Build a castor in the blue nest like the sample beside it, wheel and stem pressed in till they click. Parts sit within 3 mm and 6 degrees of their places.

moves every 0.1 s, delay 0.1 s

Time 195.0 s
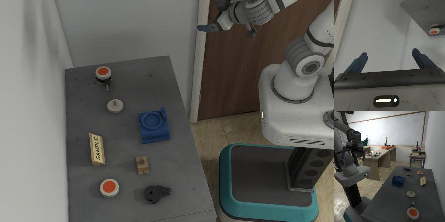C551 R533697519443555561444529422110e648624499

hold
B496500500
B486500500
B475500500
B468500500
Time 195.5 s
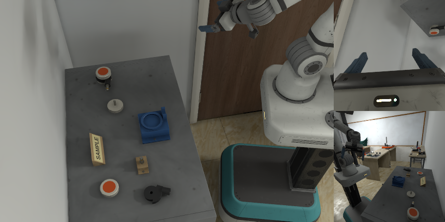C551 R536697518443555561444529422110e651624499

B469500500
B478500500
B490500500
hold
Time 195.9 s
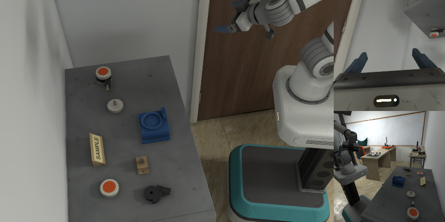C551 R548697517443555561444529422110e663624498

hold
hold
hold
hold
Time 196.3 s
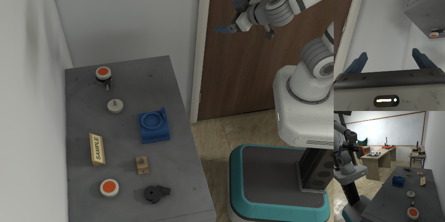C551 R548697517443555561444529422110e663624498

hold
hold
R489504496494504502460
R477509492488509505460
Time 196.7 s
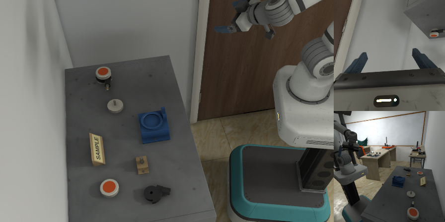C551 R547697517443556560442525422109e661624497

R464514488482514508460
R459515485478517509460
R455516483476520510460
R452517482476521510460
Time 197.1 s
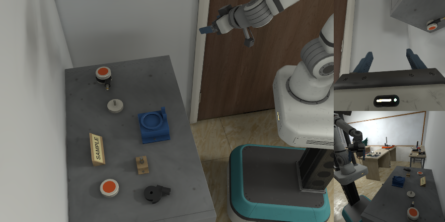C551 R530703511450567555424496436072e639620493

R451518481476522511460
R451518482476523511467
R452518482476524510500
R451518481476524509500
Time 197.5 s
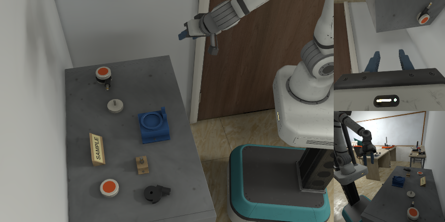C551 R510711503457578545410467472036e615621489

R452519481476524509500
R453519482477525509500
R453520482478526509500
R452521481478526508500
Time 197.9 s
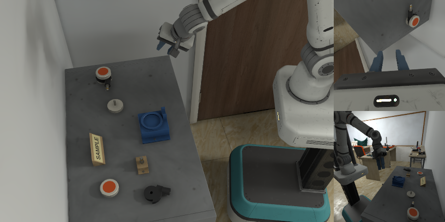C551 R492718496461586534412455513030e599625487

R453522481478526507500
R454523482478527507500
R454525483478528506500
R455527483478528506500
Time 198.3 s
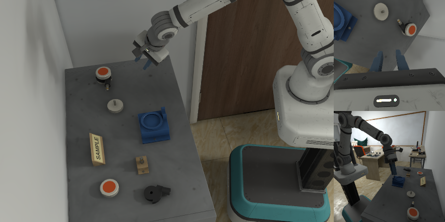C551 R470729486464591519435461565030e575638486

R457530484478528505500
R460533484479528505500
R466535486480526504500
R473536488481524503500
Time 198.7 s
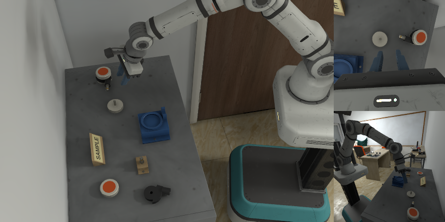C551 R453742480464593505469483594030e559652485

R483532493485520502500
R492526496489515502500
R498514498493509501500
R500504500
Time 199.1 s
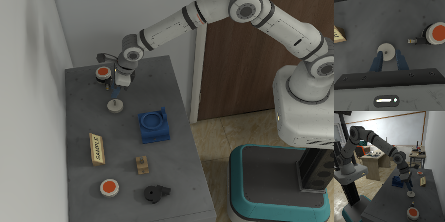C551 R448753477462593497492500600030e553659486

hold
R501500500
R501502499
R501509495
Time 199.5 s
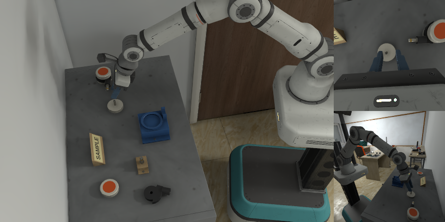C551 R448753477462593497493500600030e553659486

R501517492
R499522493
R497522497500499501500
R497518500
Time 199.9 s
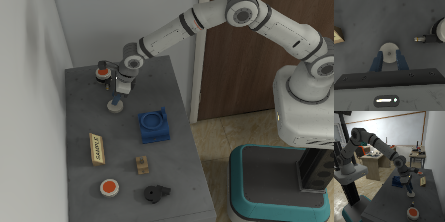C551 R447760475462593497492500600030e551661485

R499513500
R499505500
hold
hold
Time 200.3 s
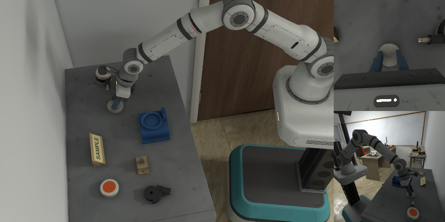C551 R447765475462592497492500600030e549665485

hold
R501500500500500500470
hold
hold
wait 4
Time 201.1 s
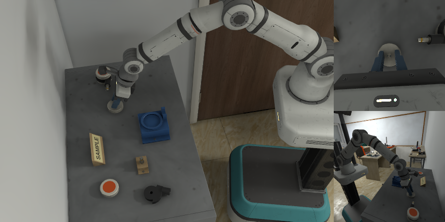C551 R447765475462592497492500600021e549664485

hold
hold
hold
R501494499
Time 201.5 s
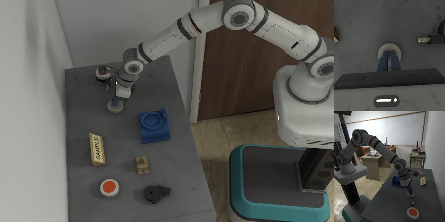C551 R447765475462592497492500600007e549664485

R503483498500499500500
R510474493500498500500
R521471485500496500500
R531475478500495500500
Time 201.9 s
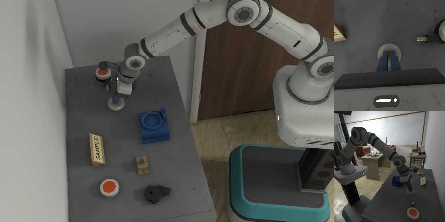C551 R450758473462592496490500599007e552660484

R537478474500495500500
R539482473500495499500
R540485472500495499500
R540489473500495499500
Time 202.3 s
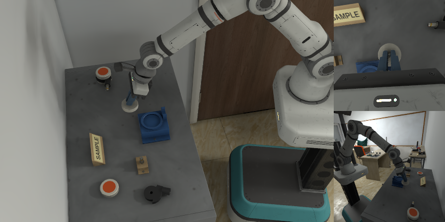C551 R465749462462592493482500598007e563648481

R538493474500495500500
R533498477500496500500
R525504483500497500500
R516506490500498499500
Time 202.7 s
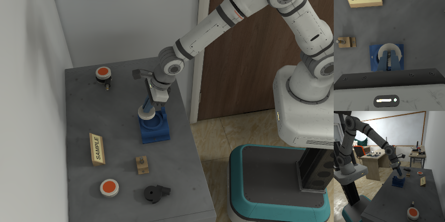C551 R481748452462592491476500597007e575639477

R507504495
hold
hold
hold
R500501501500500501500
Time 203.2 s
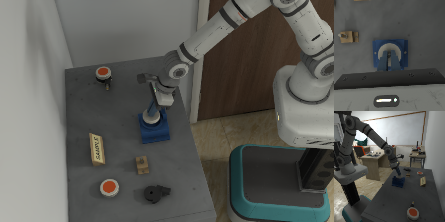C551 R483749451463592491475500597007e575639476

R501504501499500501500
R501508501
R501510501
R500510500
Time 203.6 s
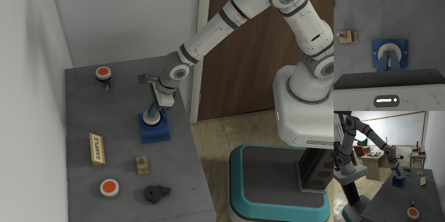C551 R483751451462592490475501597007e575639476

R500509500
R500508500
R500506500
R500503500
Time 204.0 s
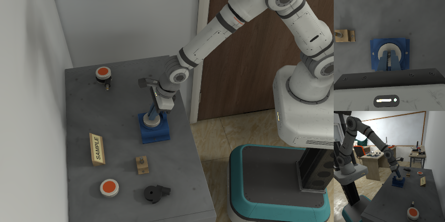C551 R483755451462592490475501597007e572641476

hold
hold
R501501500500500500512
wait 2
R500501500
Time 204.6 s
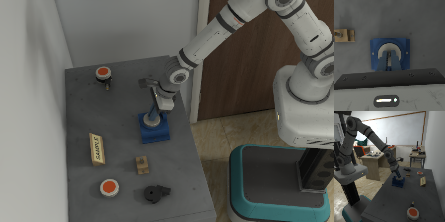C551 R483755451462592490475501597013e572641476

hold
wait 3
R500487499500500500540
R500474496500500500540
R501470481501500500540
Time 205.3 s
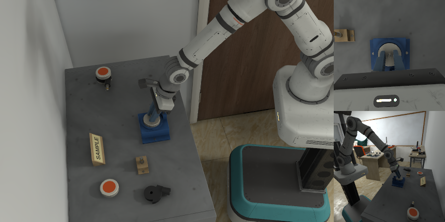C551 R483754451463592490475501597019e573640476

R502476464501499499540
R502483450501499498540
R503488445501499498536
R503493443501499498500
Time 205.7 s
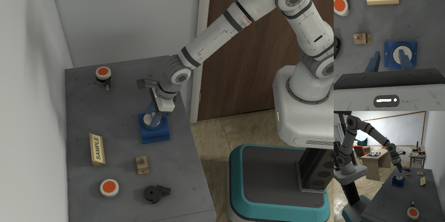C551 R484743435464593491474500597054e577639469

R503497442
R502502442501499499500
R503504443501499498500
R502508443
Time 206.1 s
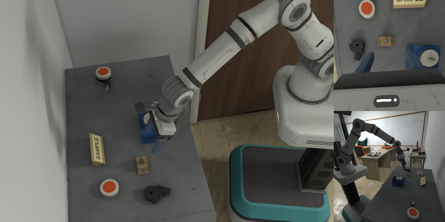C551 R485742414466594492473499596076e576643460

R502512445500499499500
R502518450500499499500
R502523458501499498500
R502526472
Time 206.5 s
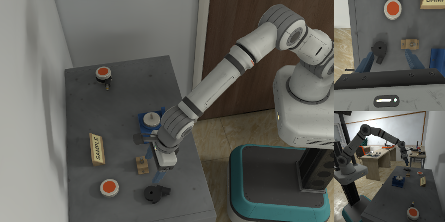C551 R487748389469595493472498596076e571657444

R501525484
R501515494
R500505499
hold
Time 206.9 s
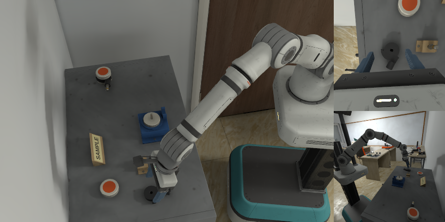C551 R487757382470595493471498596076e569661440

hold
hold
hold
R498510500
R497521501
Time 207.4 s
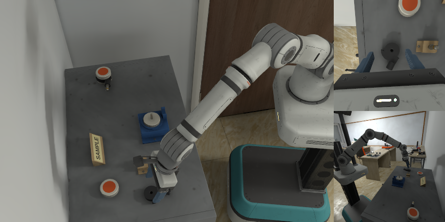C551 R487756383470595493471498596076e569661440

R496526501
R497522501
R499516501
R499511500
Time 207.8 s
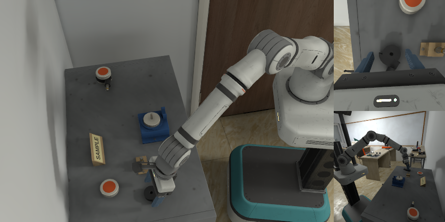C551 R486766383470595493471498596076e566666439

R500506500
hold
hold
hold
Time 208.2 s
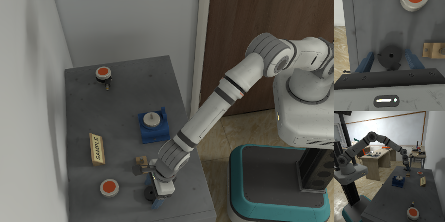C551 R485769383470595493471498596076e565667438

hold
R500500500500500499466
hold
R500500500500500500500
R500499500
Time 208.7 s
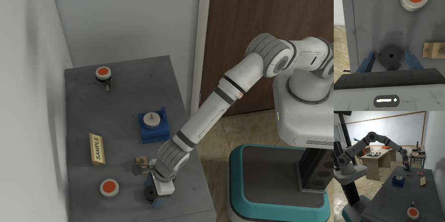C551 R485769383470595493471498596063e565668438

hold
hold
R500498500
R500488502500499500500
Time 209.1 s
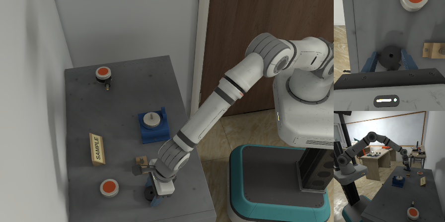C551 R485768383470595493471498596056e565668438

R500476507500497500500
R500469519499495501500
R500469531499493501500
R500472541499492501500
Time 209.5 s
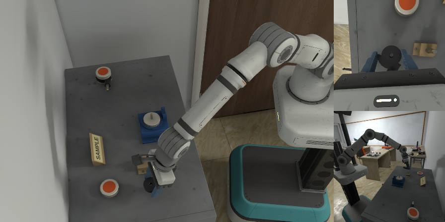C551 R485759388469595491466498594056e567662442

R499476547499491501500
R499480551499491501500
R499483552499491501500
R500486552499491501500
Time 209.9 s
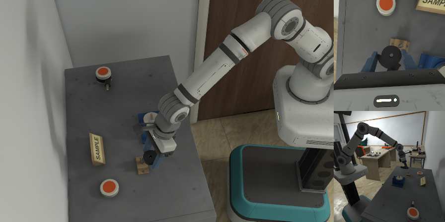C551 R485749411469594484453500588056e572647459

R500488552499491501500
R500490553499491501500
R500492553499491501500
R500495550499492501500
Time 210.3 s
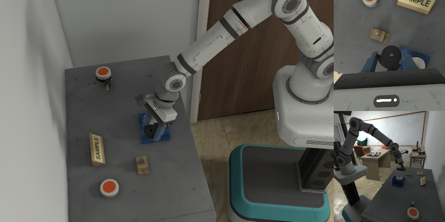C551 R484745433470593478442500581056e575640472

R500499546500492501500
R500504537500494500500
R500507526500495500500
R500506514
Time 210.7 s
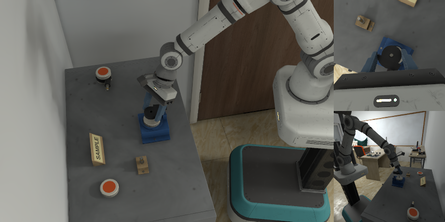C551 R484746449472593475435501576056e575638480

R500502505500499501500
R500500500
hold
hold
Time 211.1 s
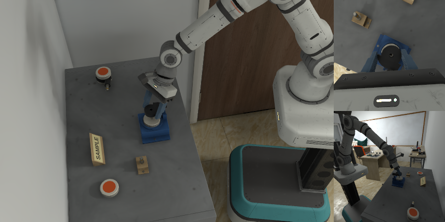C551 R484746450471592474434500575056e575638480

hold
R500500500
R500503499500500499500
R500505499
R500506499
R501505500
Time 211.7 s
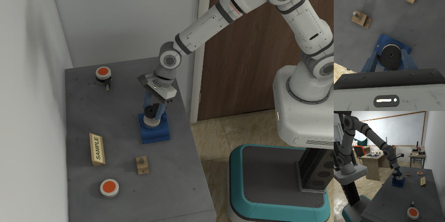C551 R484748450472593474434501575056e574639480

R501506500
R500506500
R500506500
R500505500
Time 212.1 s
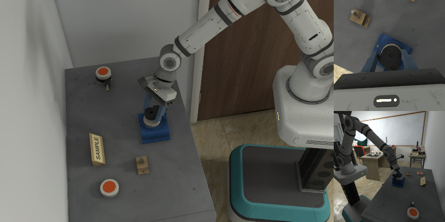C551 R484750449472593474434501575056e572640480

R500505500
R500505500
R501506500
R501506500
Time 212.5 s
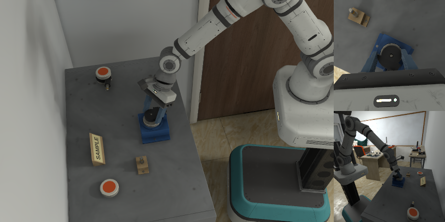C551 R484753449472592474434501575056e571641479

R500506500
R500505500
R500504500
hold
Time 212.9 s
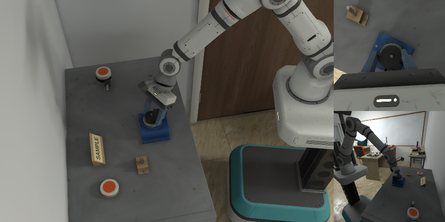C551 R484755449472593474434501575056e570642479

hold
R500501500500500500511
hold
hold
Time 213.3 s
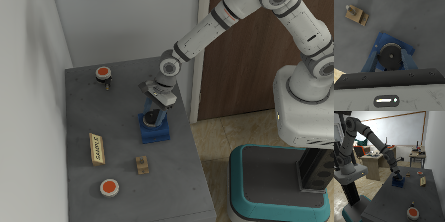C551 R484755449472593475434500575059e570642479

hold
hold
hold
R500488500500500500511
R498477496500501500500
